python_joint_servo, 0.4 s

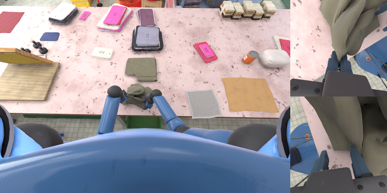R joints -23 6 69 20 -68 -65, 420 3 59, 0 34 -94, 99 -13 -5, 48. L joints -10 -10 111 -3 -87 -40, 428 161 193, 26 0 -97, -74 -64 -20, 8. Torso joints 830. Base. Head 0 66. Camera 90 0 983, 41 0 -91, 0 -100 0
right.servo_j([-0.398, 0.099, 1.207, 0.345, -1.189, -1.143])
right.gripper.move(0.048)
left.servo_j([-0.183, -0.167, 1.941, -0.044, -1.516, -0.691])
left.gripper.move(0.008)
torso.move(0.830)
base.move(0.000, 0.000, 0.000)
head.move(0.001, 1.152)

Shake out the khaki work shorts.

right.servo_j([-0.429, 0.157, 1.037, 0.360, -1.073, -1.155])
left.servo_j([-0.182, -0.168, 1.943, -0.043, -1.515, -0.694])
left.gripper.move(0.004)
